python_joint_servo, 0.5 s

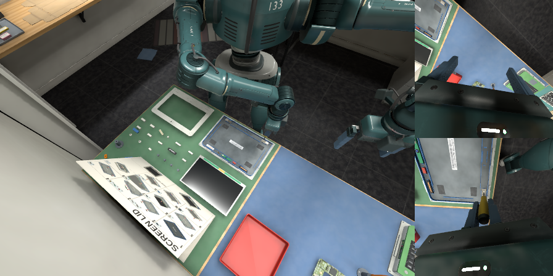R joints 86 -13 -109 86 -93 72 -163, 313 143 104, 0 0 -100, -99 11 0, 19. L joints 126 66 -124 102 -76 87 -149, 436 368 292, 0 0 -100, 0 100 0, 110. Torso joints 462. Base. Camera 755 20 802, -45 -15 -88, -23 97 -4
right.servo_j([1.502, -0.231, -1.905, 1.506, -1.618, 1.250, -2.841])
right.gripper.move(0.019)
left.servo_j([2.203, 1.156, -2.158, 1.776, -1.334, 1.526, -2.599])
left.gripper.move(0.110)
torso.move(0.462)
base.move(0.000, 0.000, 0.000)

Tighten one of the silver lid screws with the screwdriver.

right.servo_j([1.480, -0.232, -1.914, 1.502, -1.646, 1.247, -2.318])
right.gripper.move(0.000)
left.servo_j([2.202, 1.154, -2.159, 1.772, -1.333, 1.525, -2.602])
